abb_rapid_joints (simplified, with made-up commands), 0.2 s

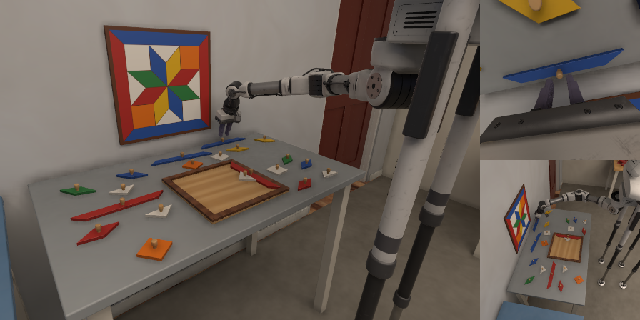R joints 33 84 -97 60 -103 63 -148, 970 -35 55, 35 -1 -94, 2 100 -1, 26. Torso joints 645. Base. Camera -56 736 449, 70 -60 -38, -64 -77 3
MoveAbsJ [32.8,83.7,-96.8,59.7,-103.2,63.2,-148.3], v10, fine, tool0;
g_MoveTo 26.1;
Set_torso [645.4];
Set_base [0.0,0.0,0.0];

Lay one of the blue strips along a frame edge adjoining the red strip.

MoveAbsJ [32.6,83.5,-96.9,59.0,-103.5,62.3,-149.0], v30, fine, tool0;
Set_base [-0.1,0.0,0.0];
